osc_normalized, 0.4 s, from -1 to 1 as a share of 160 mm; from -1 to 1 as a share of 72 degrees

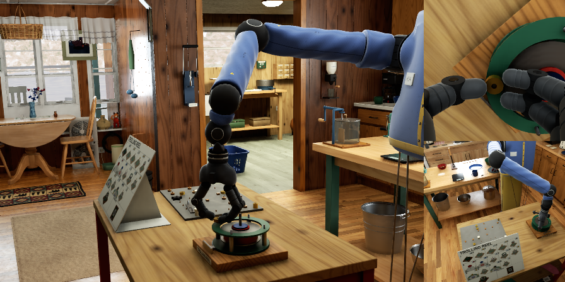R 822 70 935, 3 -2 -100, -87 50 -4, 16, tips 0 -21 158, 15 18 160, -15 18 160. Base. Camera 1013 1394 1396, -13 -98 -17, -99 14 -3

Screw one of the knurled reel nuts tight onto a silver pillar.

[-0.009, 0.015, -0.002, 0.002, -0.006, 0.642, 0.80, 0.000, 0.000, 0.000, 0.000, 0.000, 0.000, 0.000, 0.000, 0.000, 0.000, 0.000, 0.000]
